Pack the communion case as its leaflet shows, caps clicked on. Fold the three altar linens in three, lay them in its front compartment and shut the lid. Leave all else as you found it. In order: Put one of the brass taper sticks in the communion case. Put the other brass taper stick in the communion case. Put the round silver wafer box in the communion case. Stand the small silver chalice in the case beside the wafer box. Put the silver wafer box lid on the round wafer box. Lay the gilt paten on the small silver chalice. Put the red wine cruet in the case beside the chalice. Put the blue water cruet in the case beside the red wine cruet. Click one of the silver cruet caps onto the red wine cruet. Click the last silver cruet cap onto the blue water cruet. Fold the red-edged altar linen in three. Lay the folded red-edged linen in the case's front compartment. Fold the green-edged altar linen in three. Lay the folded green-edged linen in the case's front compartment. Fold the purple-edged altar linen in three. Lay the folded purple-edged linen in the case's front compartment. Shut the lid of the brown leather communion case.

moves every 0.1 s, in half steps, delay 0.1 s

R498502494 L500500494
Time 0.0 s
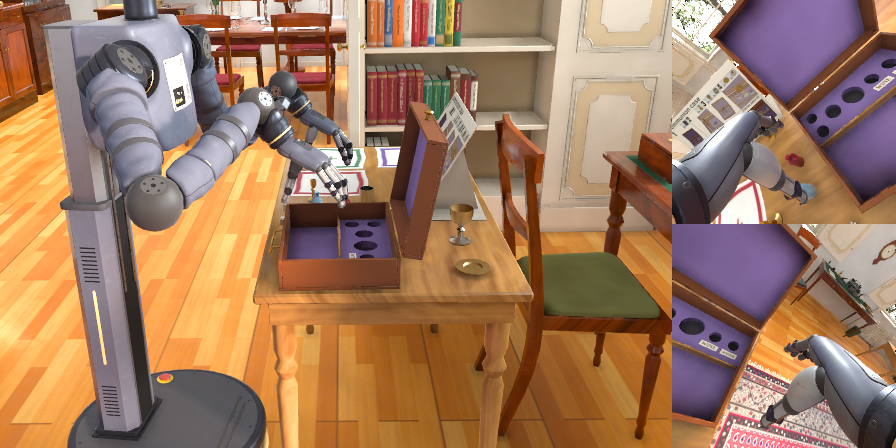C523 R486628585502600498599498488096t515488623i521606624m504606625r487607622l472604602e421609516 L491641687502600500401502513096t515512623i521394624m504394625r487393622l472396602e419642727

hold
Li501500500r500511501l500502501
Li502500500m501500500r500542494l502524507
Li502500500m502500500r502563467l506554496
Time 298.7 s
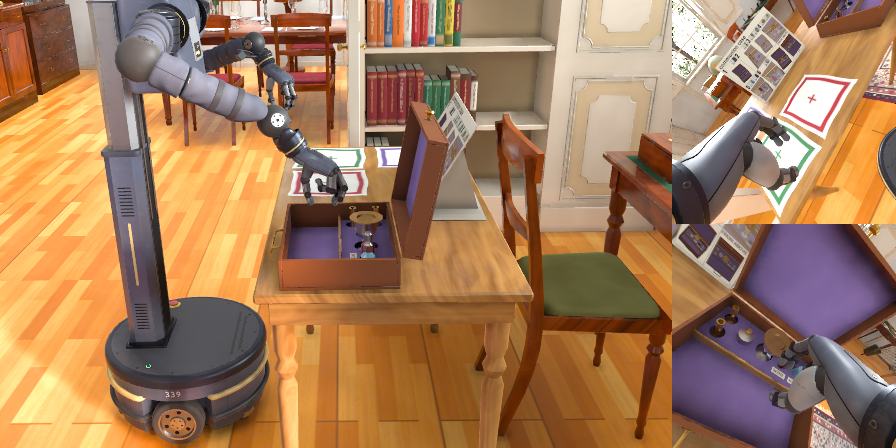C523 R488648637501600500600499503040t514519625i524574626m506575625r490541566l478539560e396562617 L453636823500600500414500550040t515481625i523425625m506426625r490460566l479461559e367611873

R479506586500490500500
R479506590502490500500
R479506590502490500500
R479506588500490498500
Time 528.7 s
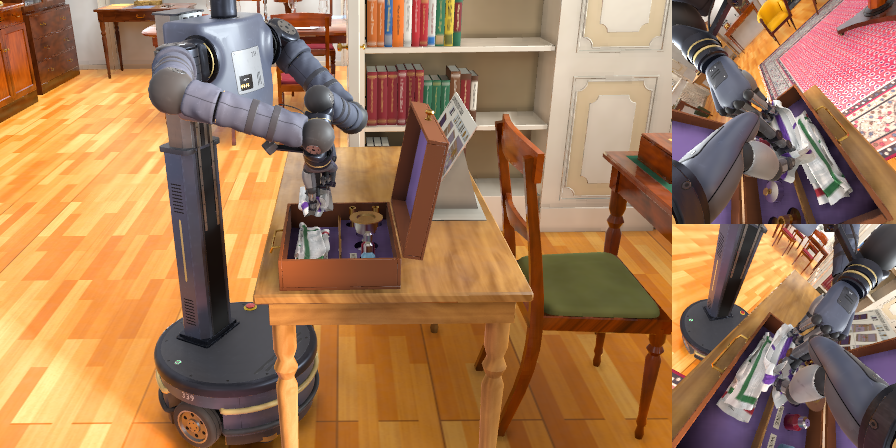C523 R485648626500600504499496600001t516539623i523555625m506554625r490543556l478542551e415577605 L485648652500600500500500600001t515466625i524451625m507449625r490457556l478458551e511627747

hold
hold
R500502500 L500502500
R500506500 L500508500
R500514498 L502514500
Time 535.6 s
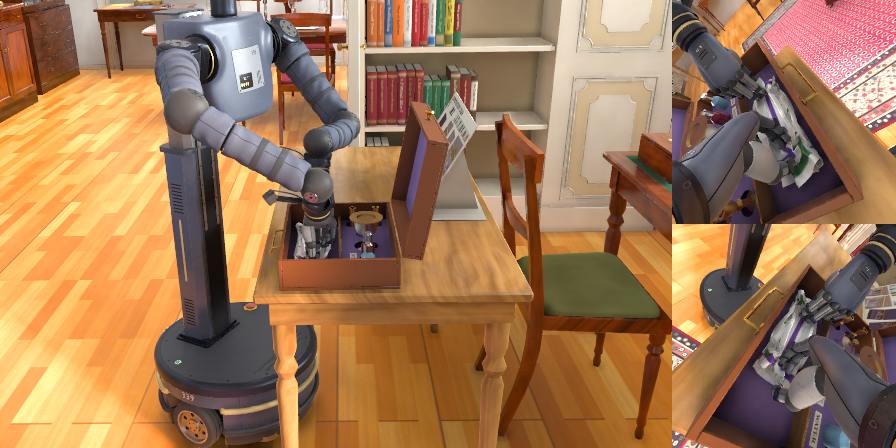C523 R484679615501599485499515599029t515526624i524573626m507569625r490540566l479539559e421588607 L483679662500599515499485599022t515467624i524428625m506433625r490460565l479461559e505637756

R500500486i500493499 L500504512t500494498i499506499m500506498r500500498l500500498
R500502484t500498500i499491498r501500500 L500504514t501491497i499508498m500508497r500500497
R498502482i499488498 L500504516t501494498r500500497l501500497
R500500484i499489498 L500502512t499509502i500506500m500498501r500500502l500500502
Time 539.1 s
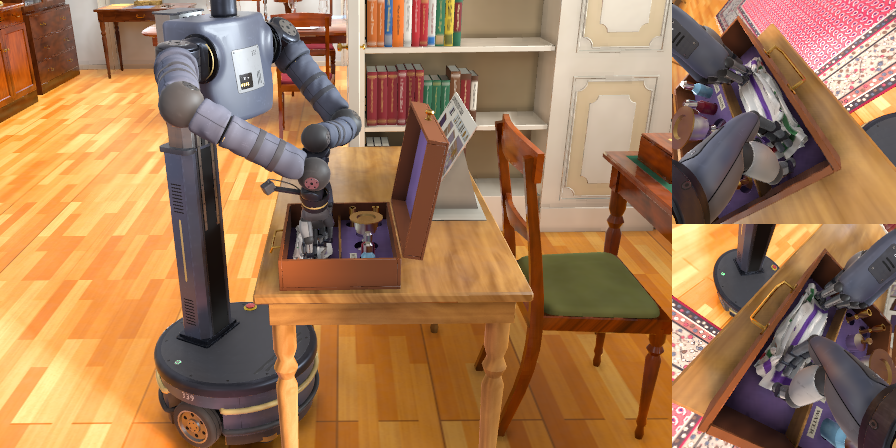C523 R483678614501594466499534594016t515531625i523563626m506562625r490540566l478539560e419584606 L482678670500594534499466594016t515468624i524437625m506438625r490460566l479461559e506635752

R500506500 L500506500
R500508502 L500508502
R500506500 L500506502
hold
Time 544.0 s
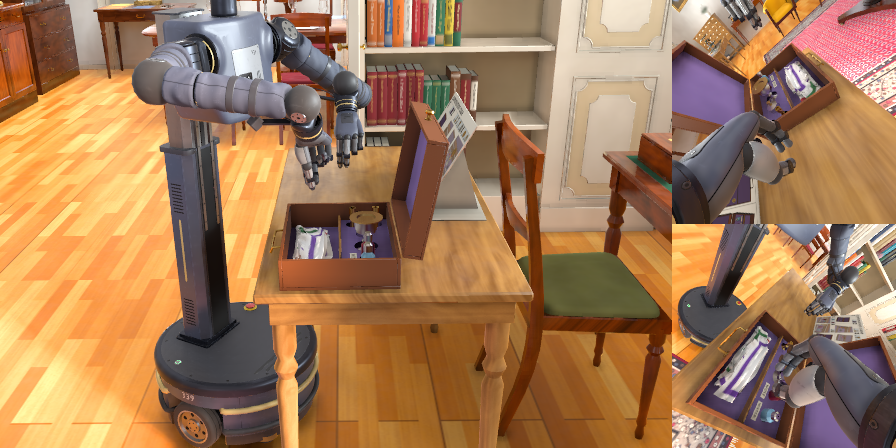C523 R485628613514599500499500600016t515531624i524563625m506562625r490540566l478539560e407571604 L505651716500600500496500600016t515468624i524438625m506438625r490460566l479461559e517624818

R502492500 L512504516
L506502508
hold
hold
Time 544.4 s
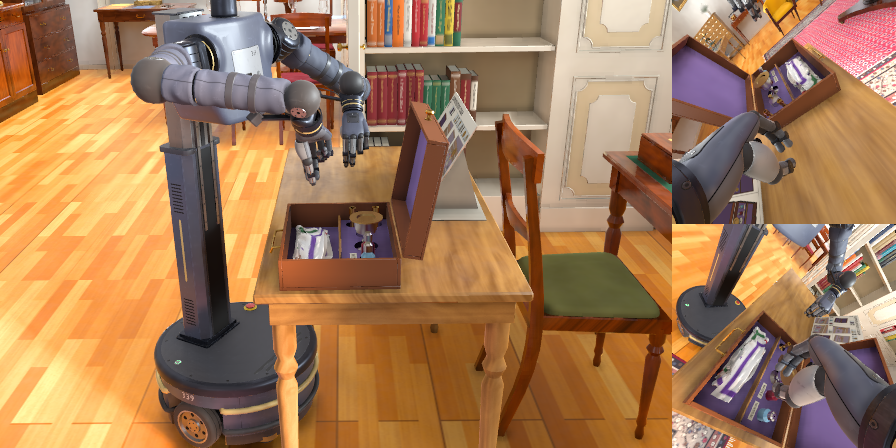C523 R485627613514599500499500600016t515531624i524563625m506562625r490540566l478539560e407571604 L508652719500600500496500600016t515468624i524438625m506438625r490460566l479461559e516622821

hold
R504496502t500492500i500508500m500509500
R506490506500500498500t500484500i500516500m500517500
R512480510500500496500t500485500i500515500m500515500
R518472512500500494500
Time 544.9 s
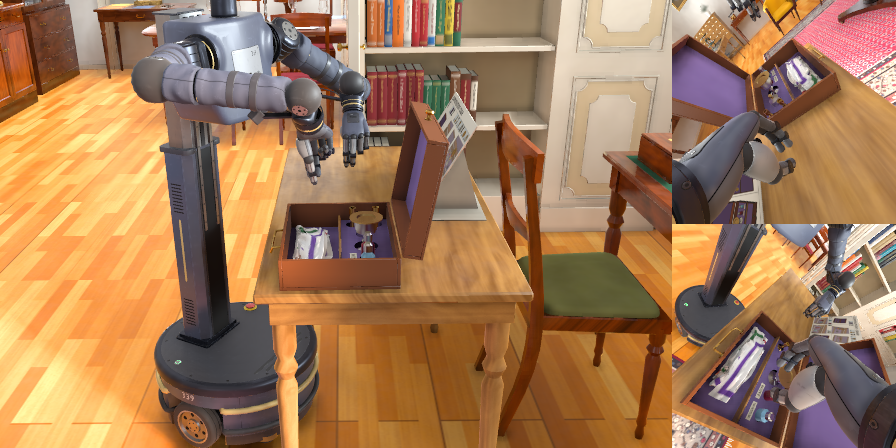C523 R487624614516599500499500600043t515518625i524577625m506577625r490540566l478539560e407570605 L508652719500600500496500600016t515468624i524438625m506438625r490460566l479461559e516623820

R528462518500500492500
R534452522500500492500
R538446526500500490500
R540442525502500488500e516474506
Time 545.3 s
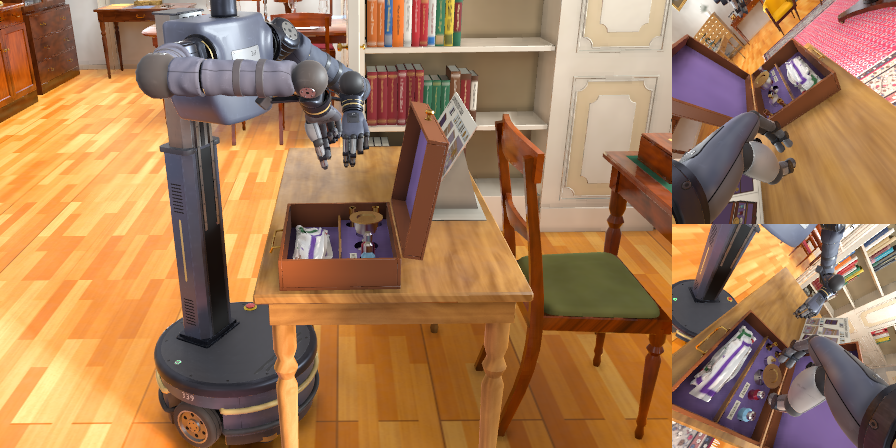C523 R494614618522598500499500600049t515514625i524579625m506579625r490540566l478539560e411568605 L508652719500600500496500600016t515468624i524438625m506438625r490460566l479461559e516623820

R540440527502500488500e522474506
R540440525500500490500e524476508
R542442525500500490500
R542442525500500488500
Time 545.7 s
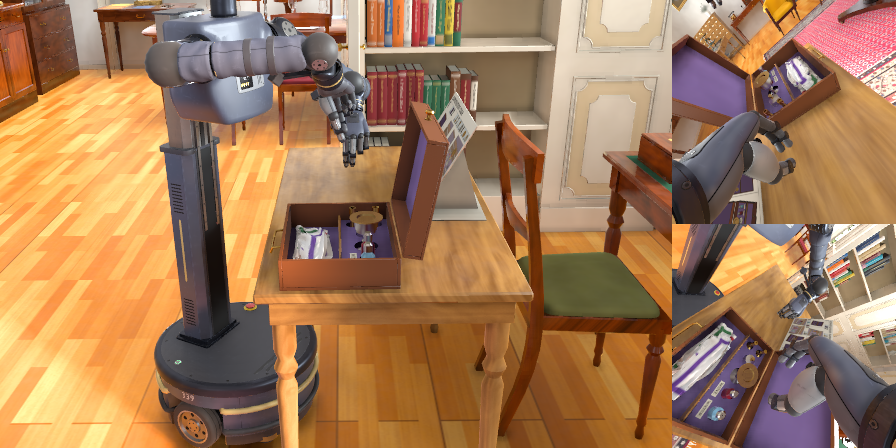C523 R504601624530595500499500600050t515514625i524579625m506579625r490540566l478539560e416562607 L507652719500600500496500600016t515468624i524438625m506438625r490460566l479461559e516623820

R544444527500500488500
R546448525500500488500
R552458525500500490500
R560468525500500492500
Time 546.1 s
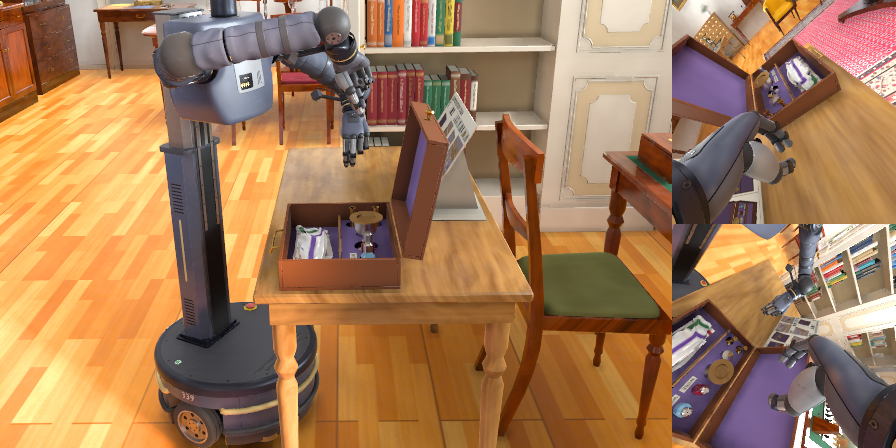C523 R514590629538593500499500600050t515514625i524579625m506579625r490540566l478539560e424559609 L507652719500600500496500600016t515468624i524438625m506438625r490460566l479461559e516623820

R566478523500500494500e556484523
R570482523500500494500e560486527
R572484523500500494500e564488533
R572488521500500494500
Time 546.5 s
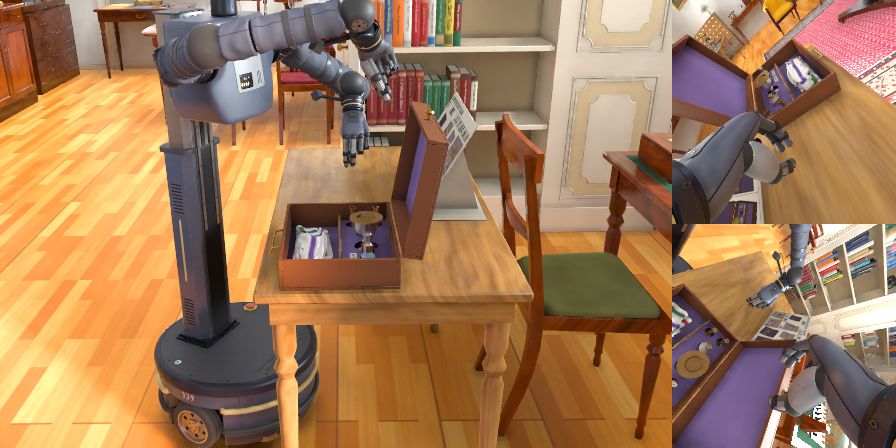C523 R530585635541591501499500600050t515514625i524579625m506579625r490540566l478539560e438556616 L508652719500600500496500600016t515468624i524438625m506438625r490460566l479461559e516622820

R568494519500502494500
R560502515
R548508509
R536514506
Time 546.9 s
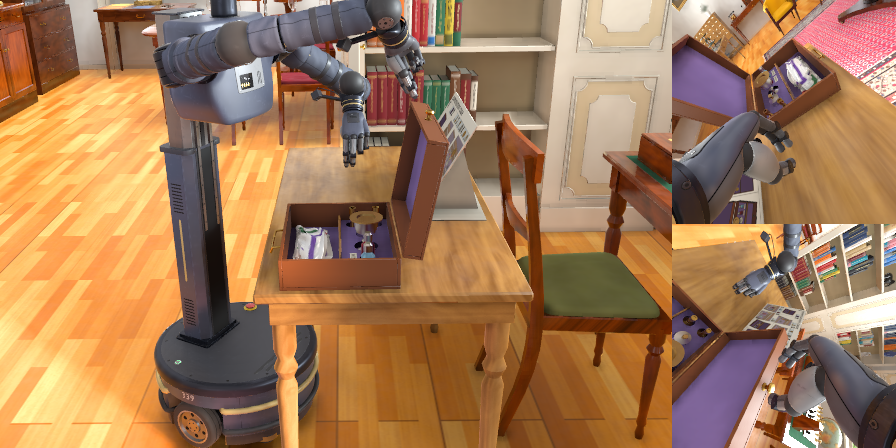C523 R543585638544590501500500600050t515514625i524579625m506579625r490540566l478539560e451557624 L508652719500600500496500600016t515468624i524438625m506438625r490460566l479461559e516622820

R522514502
R512508500500500498500
R506502500
hold
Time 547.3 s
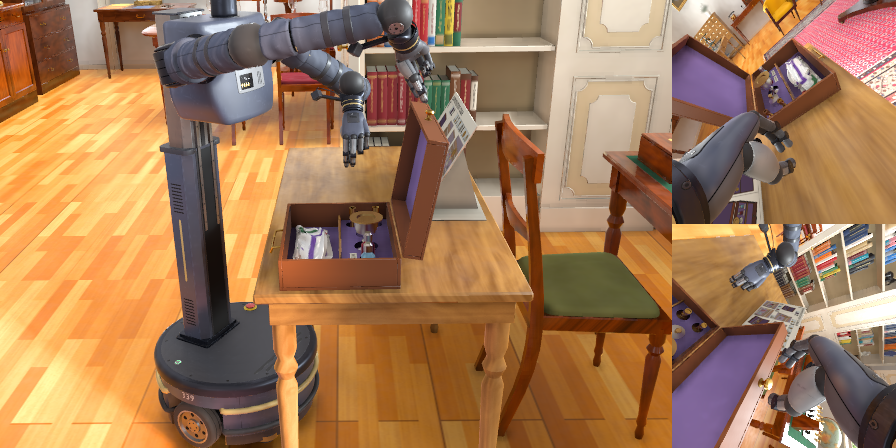C523 R547587638544590501499500600050t515514625i524579625m506579625r490540566l478539560e454558626 L508652719500600500496500600016t515468624i524438625m506438625r490460566l479461559e516622820

hold
hold
R500502500t500503500i500499500m500499500
Rt501507499i499497499m500497499r500501499l501500499
R502506500t500504500i500497500m500497500r500501500l501500500
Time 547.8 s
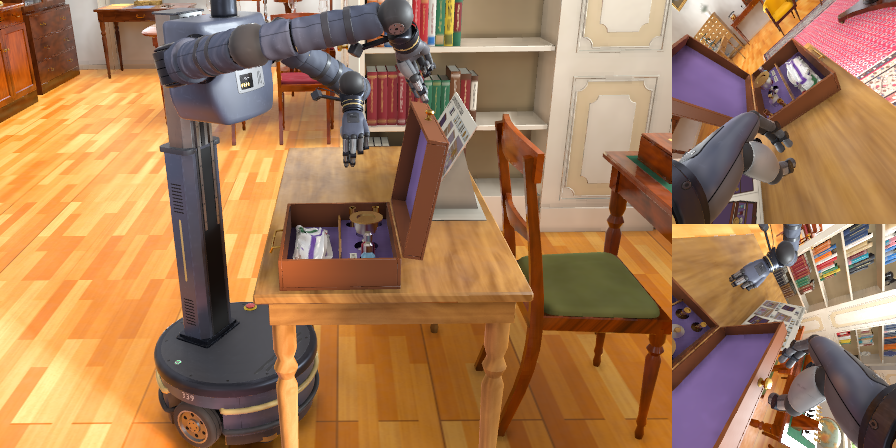C523 R547588638544590501500500600045t515517624i524578625m506578625r490540566l479539560e454558626 L508652719500600500496500600016t515468624i524438625m506438625r490460566l479461559e516622820

R504508500t500502500i500499500m500499500
R506508500t500506499i500497500m500497499r500500499l500500499
R506508498t500501500i500499500m500499500r500499500l500501500
R506510498t500504500i500497500m500497500r500500499l500500499
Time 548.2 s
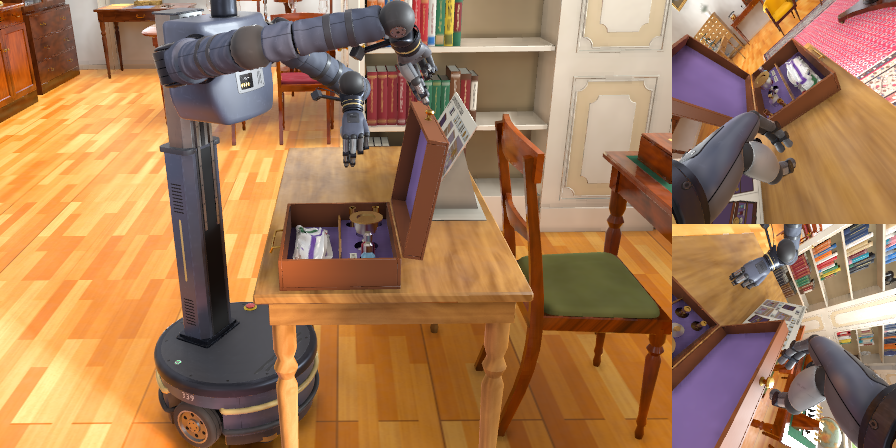C523 R548590638544590501500500600037t515522624i524575625m506575624r490540565l479539559e456559627 L508652719500600500496500600016t515468624i524438625m506438625r490460566l479461559e516622820

R506510500t500497501i500499501m500500501r500500501l500500501
R506508500i500499500
R506508500t500497500
R506510500
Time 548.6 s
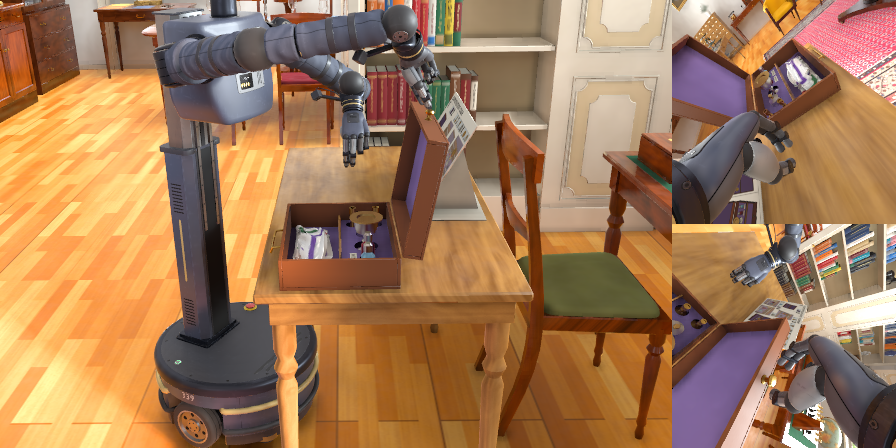C523 R550592638544590501499500600039t515520625i524574625m506575625r490540566l479539560e457560628 L508652719500600500496500600016t515468624i524438625m506438625r490460566l479461559e516622820

R504510500
R504510500
R504510500
R506510500
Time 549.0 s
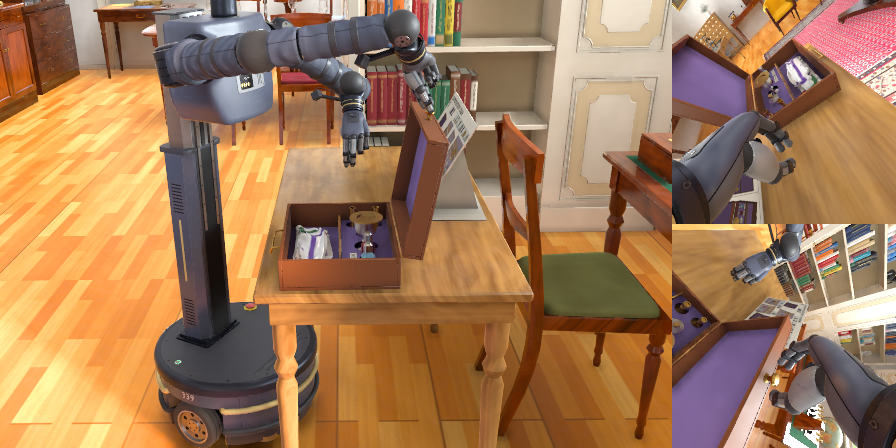C523 R551594638544590501500500600040t515519624i524574625m506575625r490540566l479539560e458562628 L508652719500600500496500600016t515468624i524438625m506438625r490460566l479461559e516622820

R506510500
R506510500
R504508500
R502506500
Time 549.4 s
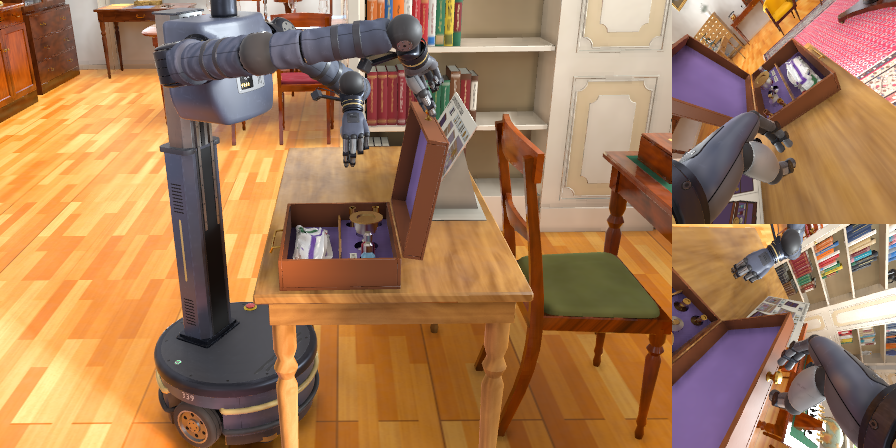C523 R552596638544590501499500600040t515519624i524574625m506575625r490540566l479539560e460563630 L508652719500600500496500600016t515468624i524438625m506438625r490460566l479461559e516622820

R502504500
R500502500
hold
hold
Rt500503500i500497500m500496500
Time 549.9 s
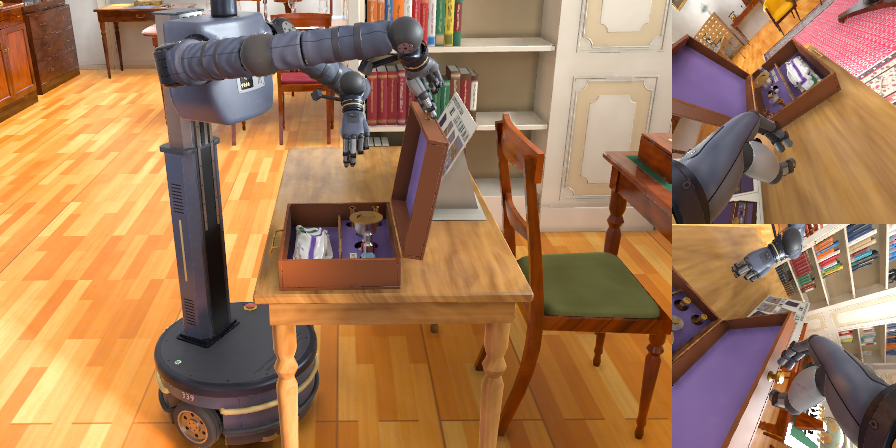C523 R552597638544590501500500600040t515519624i524574625m506575625r490540566l479539560e460563630 L508652719500600500496500600016t515468624i524438625m506438625r490460566l479461559e516622820

Rt500505500i500496500m500495500
R502498500t500505500i500496500m500495500
Rt500504500i500496500m500495500
Rt500504500i500496500m500495500
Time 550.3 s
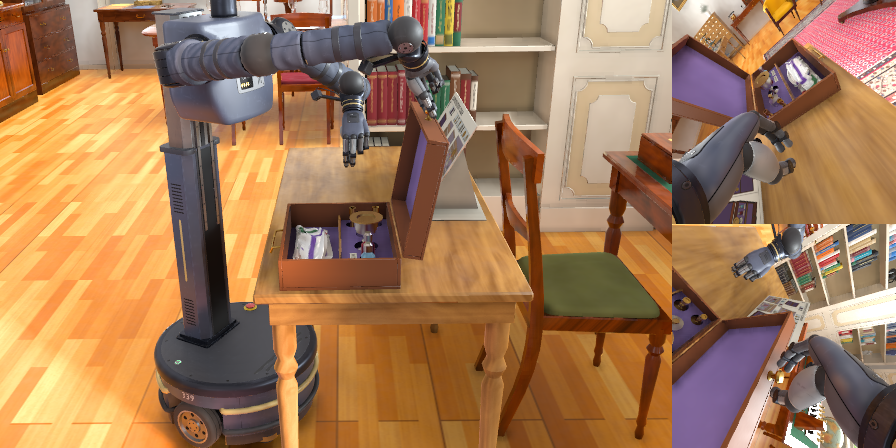C523 R553597637544590501500500600029t515525624i524569625m506569625r490540566l479539560e460563630 L508652719500600500496500600016t515468624i524438625m506438625r490460566l479461559e516622820

Rt500504500i500496500m500495500
Rt500504500i500496500m500495500
Rt500504500i500496500m500495500
Rt500504500i500496500m500495500
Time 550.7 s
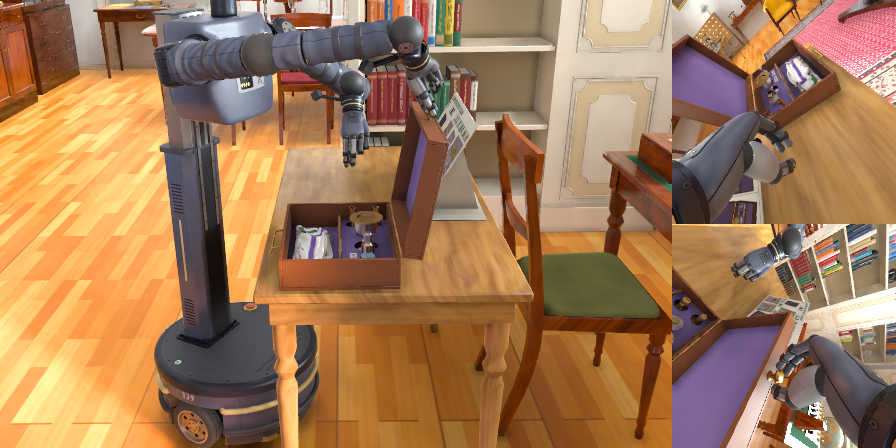C523 R553597637544590500500500600019t515529624i524564625m506562626r490540566l479539560e460563630 L508652719500600500496500600016t515468624i524438625m506438625r490460566l479461559e516622820

Rt500499500i500496500m500494500
Rt500499500i500501500m500494500
Ri500501500m500494500
Rm500494500
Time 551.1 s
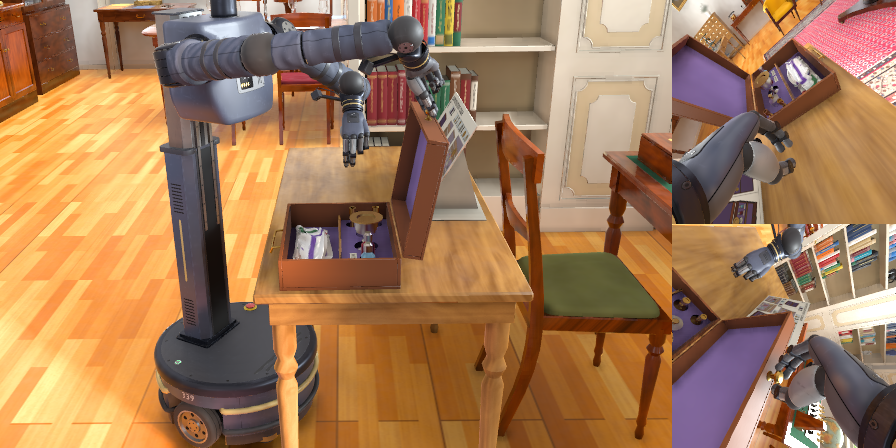C523 R553596638544590501500500600016t515528625i524563625m506556626r490540566l479539560e460563630 L508652719500600500496500600016t515468624i524438625m506438625r490460566l479461559e516622820

Rt500505499i499497500m500498499l500500499
Rt500507498i499496499m500499497r500500497l500500497
Rl501500497
Rt500507499i500496499m500496498r500500497
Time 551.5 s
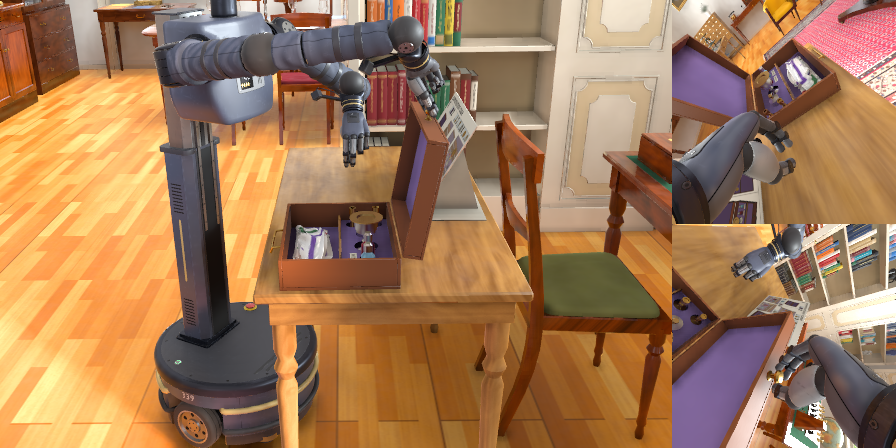C523 R553597637544590500500500600013t515530624i523562625m506555625r490540564l479539557e460563630 L508652719500600500496500600016t515468624i524438625m506438625r490460566l479461559e516622821

Rt501507499i500495499r500500497l501501498
Rt501508499m499495499l500500498
Rt501508498i499495499r500500497l500500498
Rr500500497l500500498
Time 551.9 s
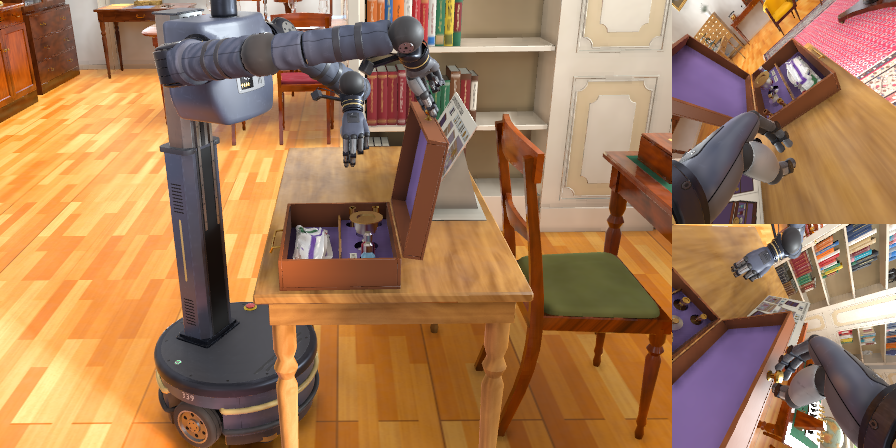C523 R553597638544590500500500600012t515531625i524562626m506554626r490540561l479539555e460563630 L508652719500600500496500600016t515468624i524438625m506438625r490460566l479461559e516622820

hold
Rr500501498l500501498
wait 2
R496498500t501510497i499494498m500496498r499501499l500501499e494492496
R492496500500500498500t501513496i499492497m500495497
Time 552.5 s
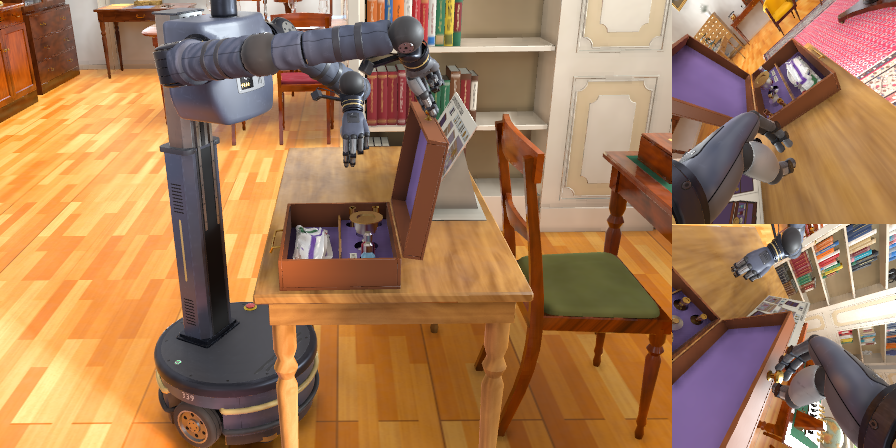C523 R553597638544590501500500600012t515531624i524562626m506554626r490541558l478541552e460562630 L508652719500600500496500600016t515468624i524438625m506438625r490460566l479461559e516622821

R486494500t501514496m500494497r500501499l500501499
R480494498500500496500t502516495i499491497r500501499
R474492500500500494500t501514496i499492498
R468492500500500494500t502516495i498491497r500501499
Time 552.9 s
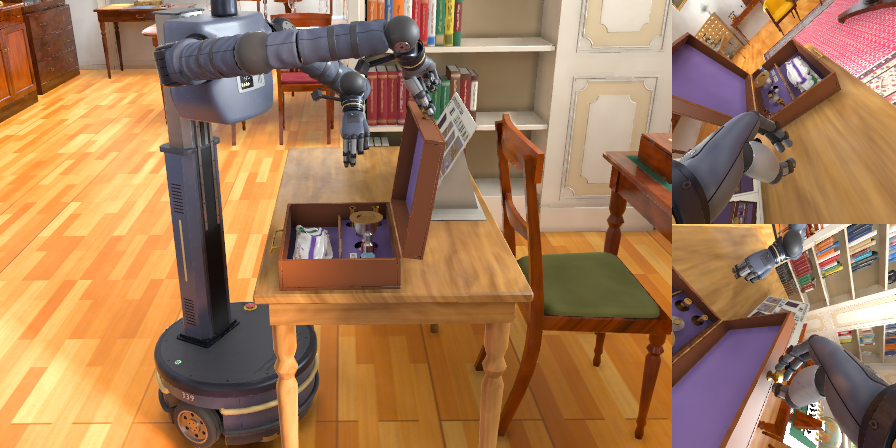C523 R550596638546589500500500600011t515531624i524562625m506554625r490542557l478542551e454562624 L508652719499600500496500600016t515468624i524438625m506438625r490460566l479461559e516622821

R464492500500500492500t502517495i498490497m500493497
R462492498500500492500t502518494i498489496
R462494498500498492500t502516495i499490497m499494497e454494471
R462494498500498492500t502518494i498489496m499493496
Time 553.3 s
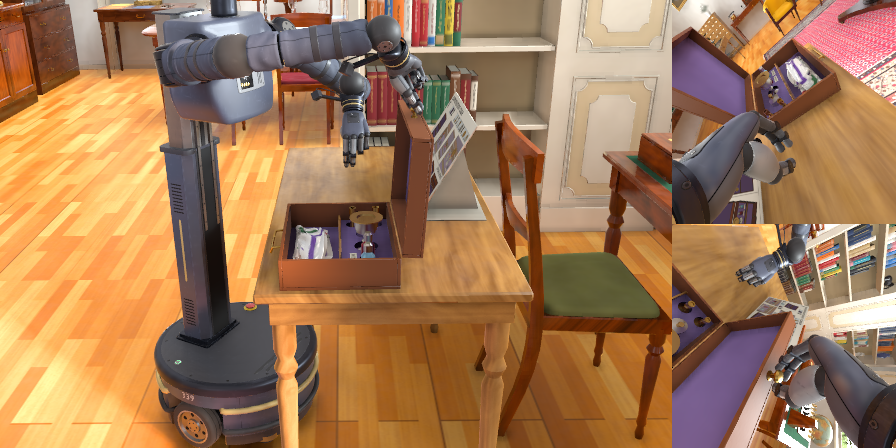C523 R542595638551586500500500600011t515532624i524562625m507553625r490543556l478542551e443561617 L508652719499600500496500600016t515468624i524438625m506438625r490460566l479461559e516622821

R460496499502500494500
R460496499502500494500
R462498498500500492500m499494497
R462500498500500492500
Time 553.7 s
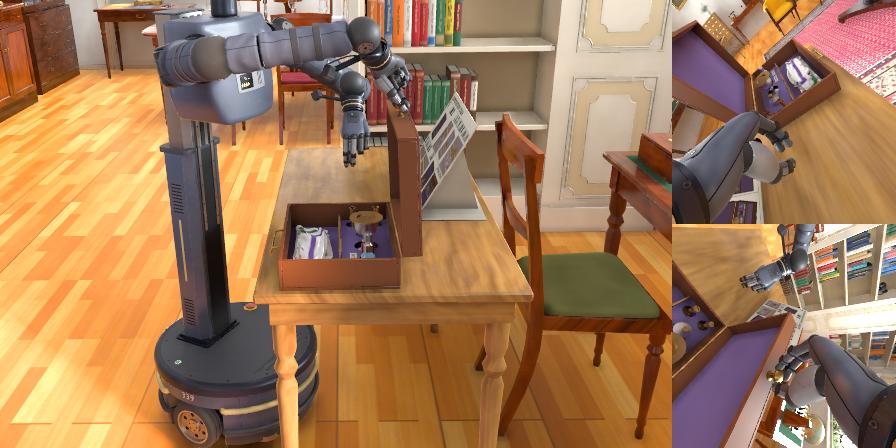C523 R534594637556583501499500600010t515532624i524562625m506553625r490543556l478542551e432563611 L508652719500600500496500600016t515468624i524438625m506438625r490460566l479461559e516622821

R460500499500500492500
R460500501500500492500
R462502500500500492500
R462502500500500494500i498487495m500496498
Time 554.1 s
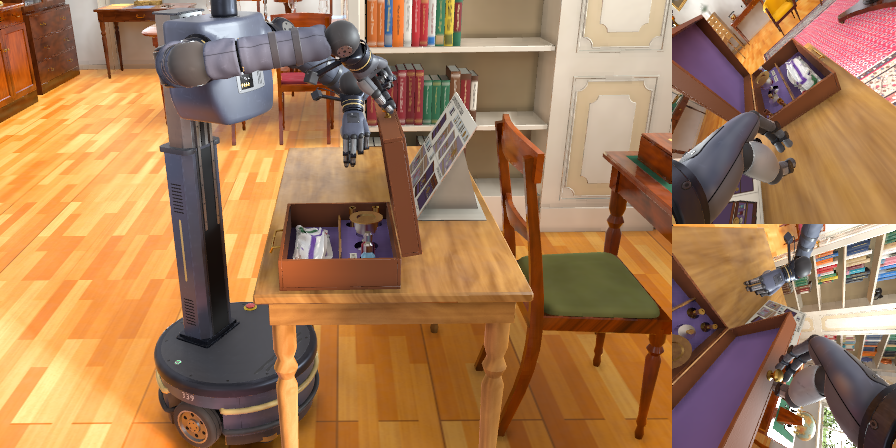C523 R526594637561579500500500600009t516533624i524563626m505552624r490543556l478542551e422565607 L508652719500600500496500600016t515468624i524438625m506438625r490460566l479461559e516622821

R464502500500500494500e460502491
R468502500502498494500e462504492
R472502500502498494500e470504494
R478502500500500496500e476504496
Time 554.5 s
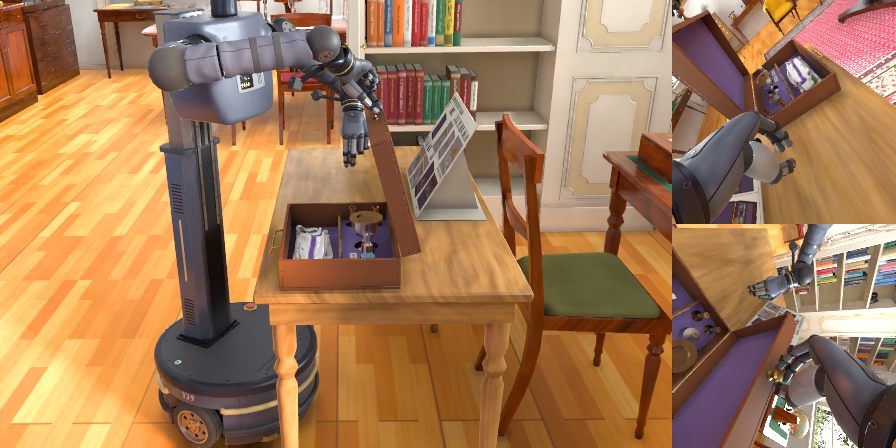C523 R519595637565576501499500600009t516533624i524563625m506551624r490543556l478542551e413566606 L508652719499600500496500600016t515468624i524438625m506438625r490460566l479461559e516623820

R484500500t500516495i498486496m500497499
R490498500500500498500
R494498500
hold
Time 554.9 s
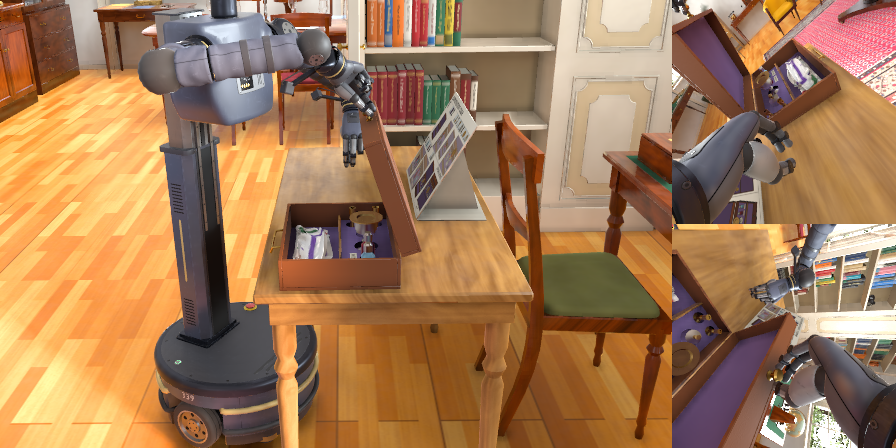C523 R517596637567575501499500600009t516533624i524563626m506552625r490543556l478542551e410567605 L508652719500600500496500600016t515468624i524438625m506438625r490460566l479461559e516623820

R498498500
hold
hold
Re504518498
Ri497485495m500498499e506538496
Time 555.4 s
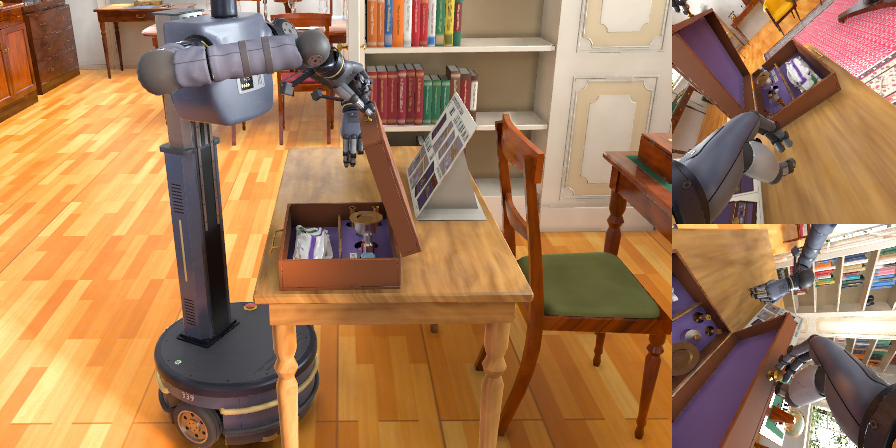C523 R517596637567575501499500600009t516533624i524563626m506551625r490543556l478542551e411569605 L508652719500600500496500600016t515468624i524438625m506438625r490460566l479461559e516623820

Re510538498
Re510540500 Le502502500
Re514542502
Re514544502 L500498500e500500500
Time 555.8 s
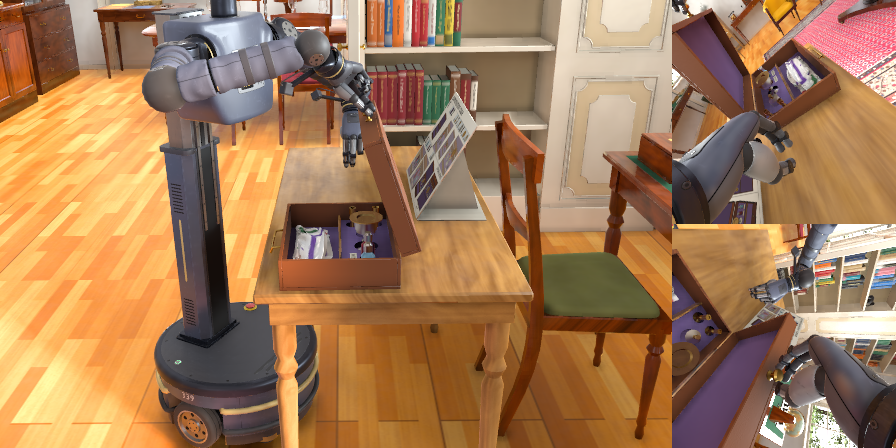C523 R517596637566575501499500600009t515533624i524563626m506552625r490543556l478542551e412577605 L508652719500600500496500600016t515468624i524438625m506438625r490460566l479461559e516622821

Re518554504 Le502498500
Re516548506
Re518544508
Re524550512
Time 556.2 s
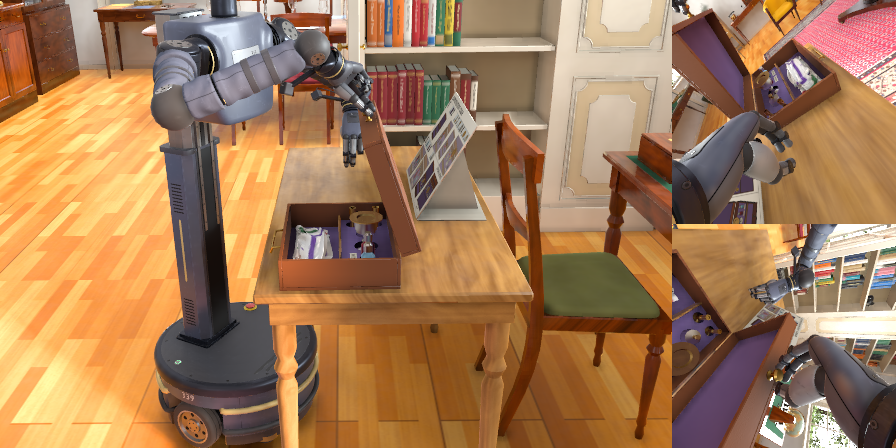C523 R517596637567575501499500600009t515533624i524563626m506552625r490543556l478542551e416588606 L508652719500600500496500600016t515468624i524438625m506438625r490460566l479461559e516622821

Re524548514
Re526546516
Re528546518
Ri498484494m501499500e532548522
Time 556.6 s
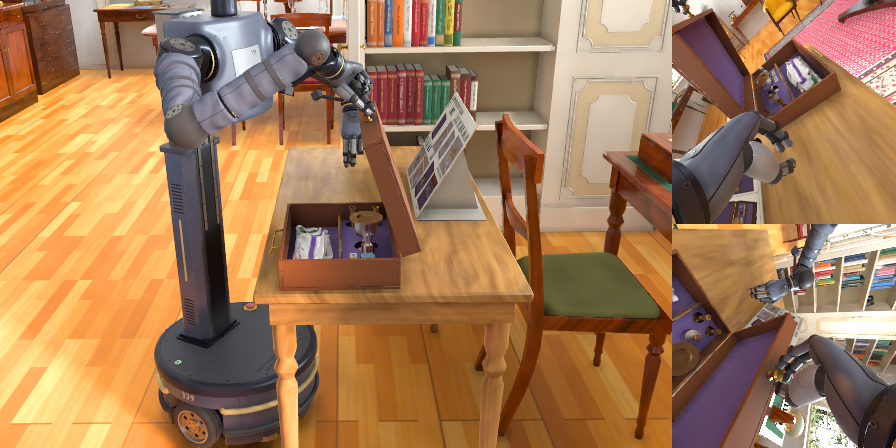C523 R517596637567575501499500600009t515533624i524563626m506552625r490543556l478542551e422599609 L508652719500600500496500600016t515468624i524438625m506438625r490460566l479461559e516622821

Re536550528
Re538546530
R498498500498500502500e540542533
Re540538533
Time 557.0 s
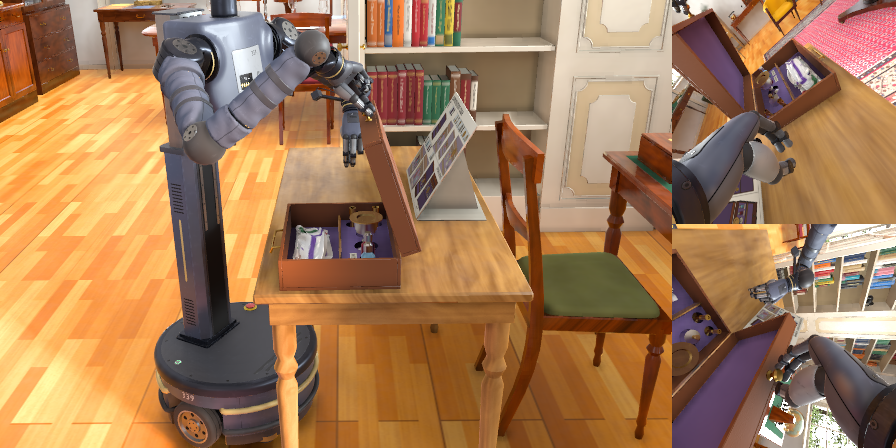C523 R517596637566575501499500600009t515533624i525563626m507552625r490543556l478542551e430609616 L508652719500600500496500600016t515468624i524438625m506438625r490460566l479461559e516622821

R496500500
R492500500500500498500
R484502500
R478504500498500496500
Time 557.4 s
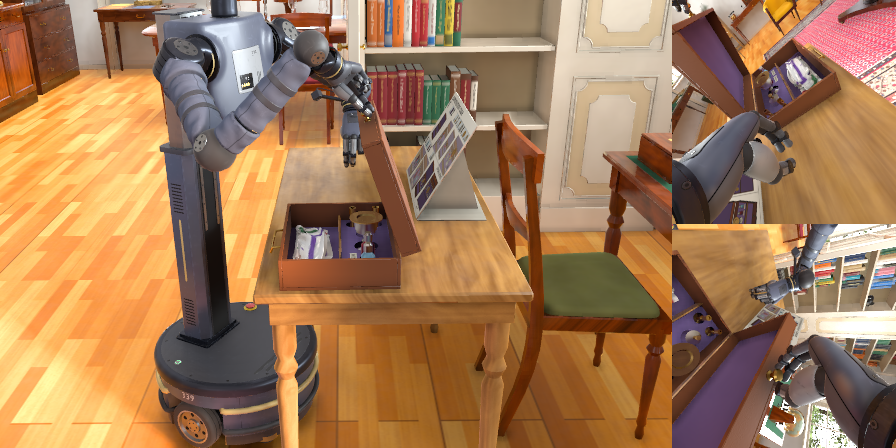C523 R515596637567574501499500600009t515533624i525563626m507552625r490543556l478542551e431613618 L508652719500600500496500600016t515468624i524438625m506438625r490460566l479461559e516622821

R474506500498500494500
R468510500500500492500
R462512498500500492500e462530504
R460514499500500492500e458532507
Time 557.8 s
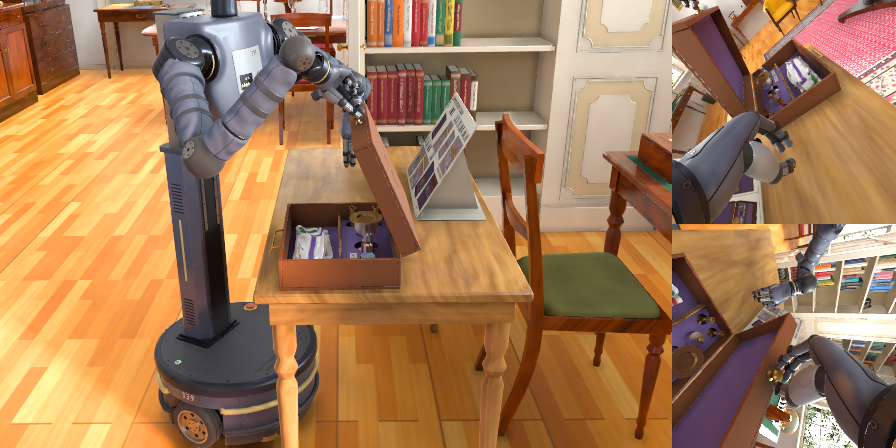C523 R509598637571570500500500600009t515533624i525563626m507552625r490543556l478542551e424618618 L508652719500600500496500600016t515468624i524438625m506438625r490460566l479461559e516622821

R460516499500498490500e452528505
R460516499500498490500e450526503
R462518498500500492500e450526507
R462518498500500492500e450524509
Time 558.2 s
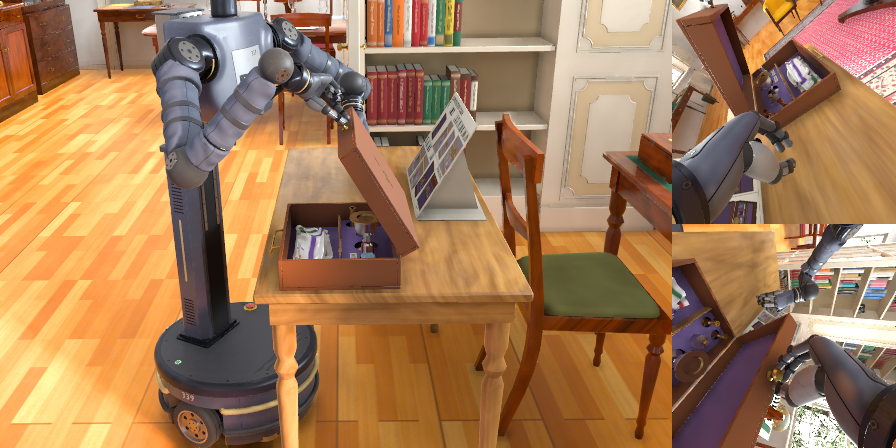C523 R500602637576565500500500600009t515533624i525563626m507552625r490543556l478542551e413624620 L508652719500600500496500600016t515468624i524438625m506438625r490460566l479461559e516622821

R462520498500500492500
R464522498500500492500
R464522498500500490500
R464524498500500490500
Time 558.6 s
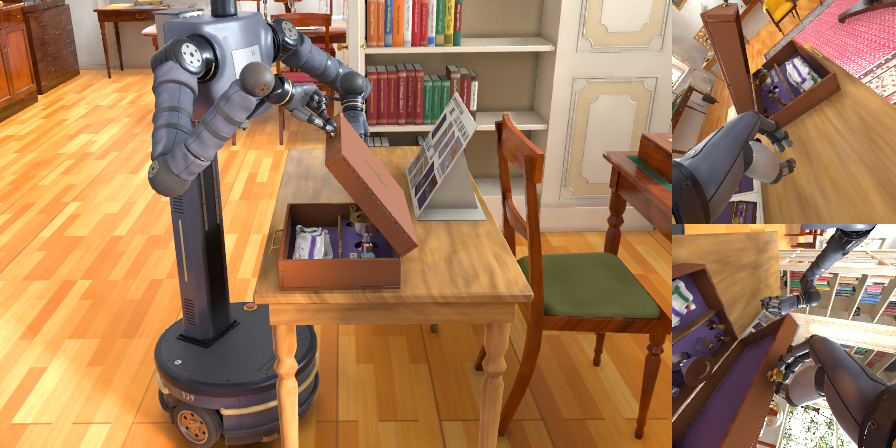C523 R493606637581559500500500600008t515534624i525563626m507552625r490543556l478542551e402630623 L508652719500600500496500600016t515468624i524438625m506438625r490460566l479461559e516622821

R466524498500500492500
R466526498500498492500
R466526498500498492500
R468528498500500492500
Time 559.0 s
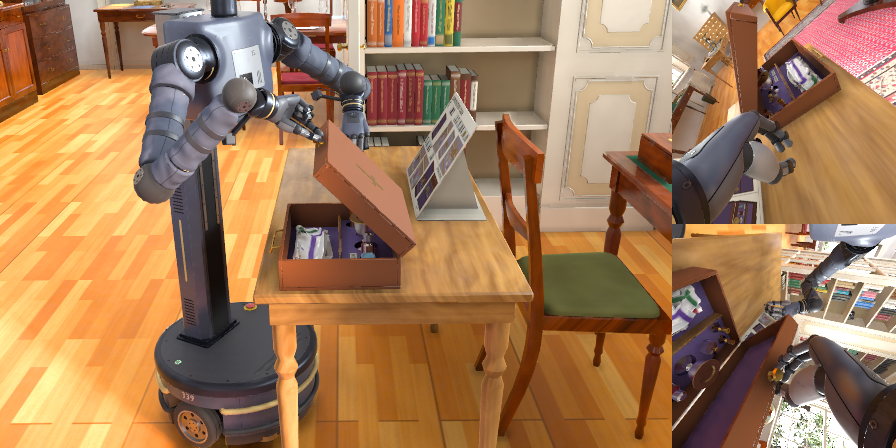C523 R485612637585553501499500600008t515534624i525563626m507552625r490543556l478542551e392636629 L508652719499600500496500600016t515468624i524438625m506438625r490460566l479461559e516622821

R470528498500500492500
R470530498500500492500
R470532498500500490500
R470532498500500490500
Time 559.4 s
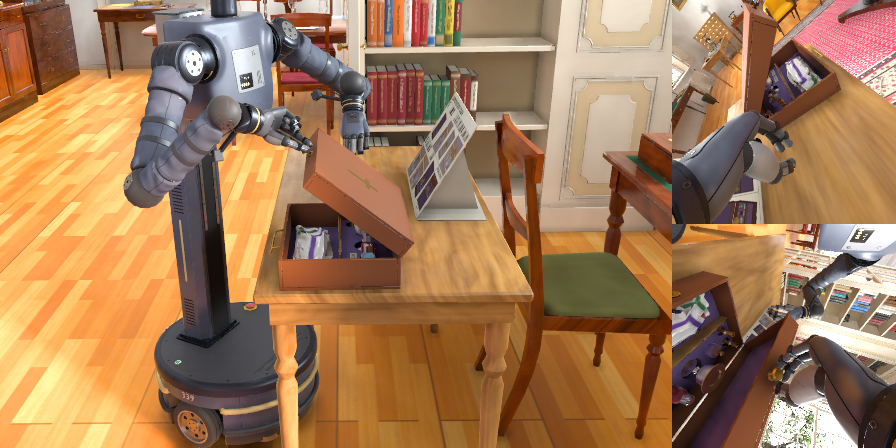C523 R479618637589546500500500600008t515534624i525563626m507552625r490543556l478542551e384642638 L508652719500600500496500600016t515468624i524438625m506438625r490460566l479461559e516622821

R472532498500500492500t502514495
R474532498498500492500
R476534498498500492500
R476534498500500492500
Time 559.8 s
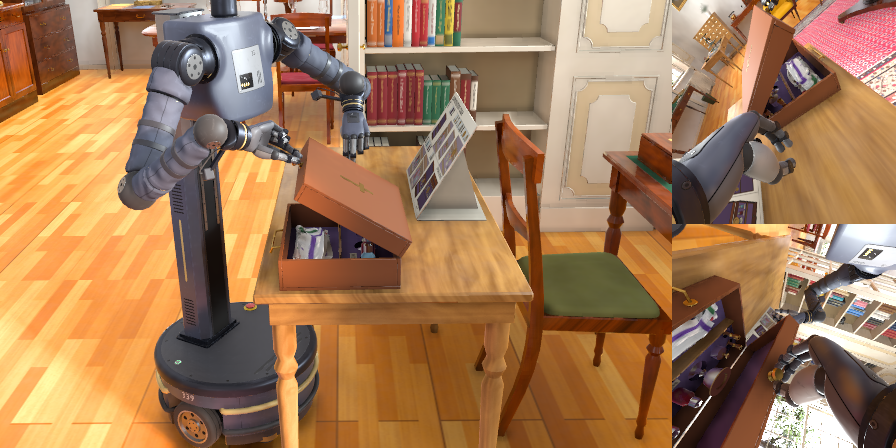C523 R473625637592540500500501600008t515535624i525564626m507551625r490543556l478542551e378646648 L508652719500600500496500600016t515468624i524438625m506438625r490460566l479461559e516622821

R476536498500500492500
R478536498500498492500
R478536500500498490500
R480536500500500490500t502513495i496482493
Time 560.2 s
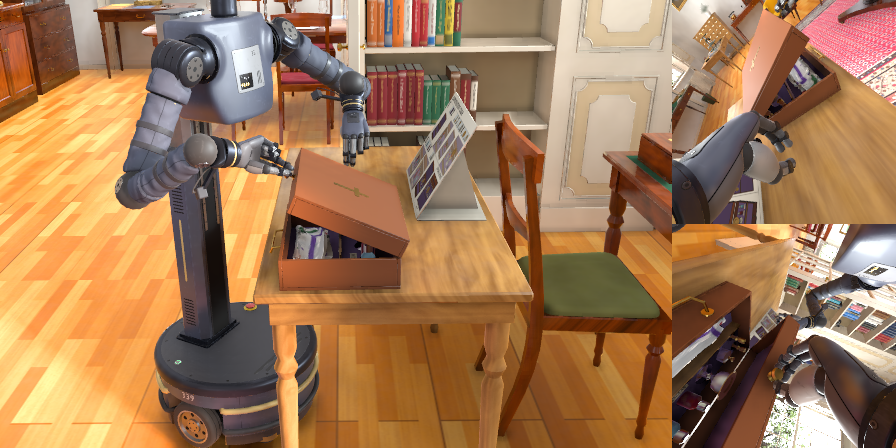C523 R469633637594533501499500600007t515535623i525564626m507551625r490543556l478542551e373649657 L508652719500600500496500600016t515468624i524438625m506438625r490460566l479461559e516622821

R482538500500500492500
R482538500500500492500
R484536498500500492500
R486532498500500492500
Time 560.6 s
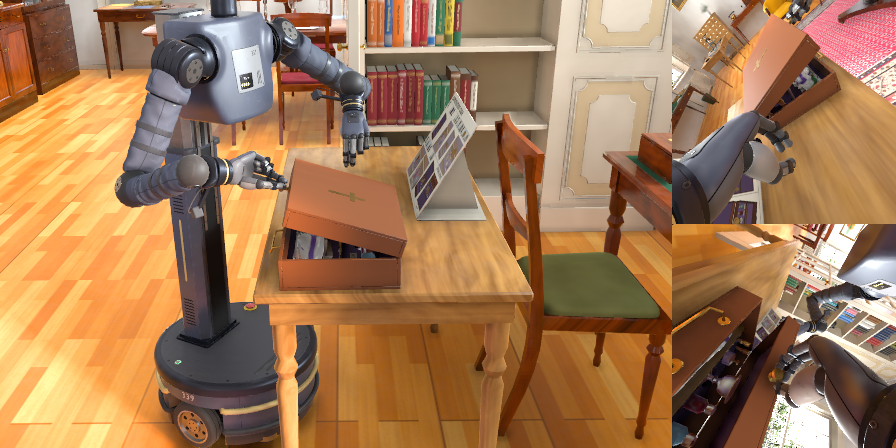C523 R465641637596526501499500600007t515535623i524564626m507551625r490543556l478542551e371651666 L508652719500600500496500600016t515468624i524438625m506438625r490460566l479461559e516622821

R488526498500500494500t503514496i497484494
R492520500500500496500
R494514500
R496508500i498482494
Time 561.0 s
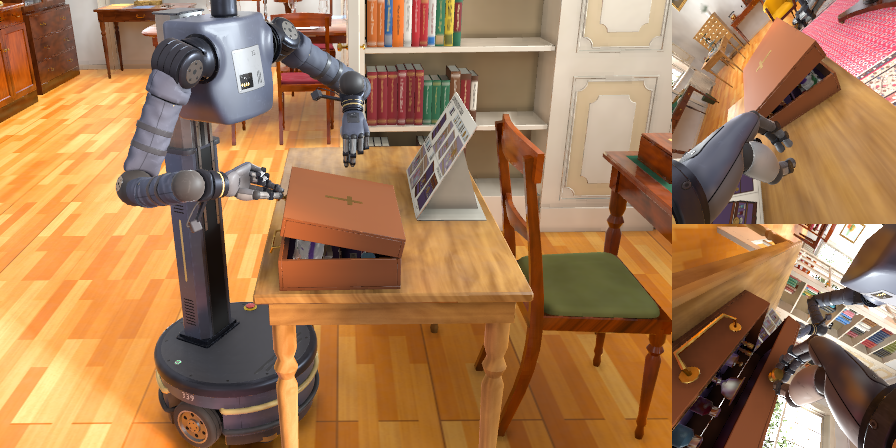C523 R463646637597523500500500600008t515535623i523564626m507551625r490543556l478542551e370652669 L508652719500600500496500600016t515468624i524438625m506438625r490460566l479461559e516622821

R498504500500500500500
hold
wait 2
R498502498
R498506498500500498500
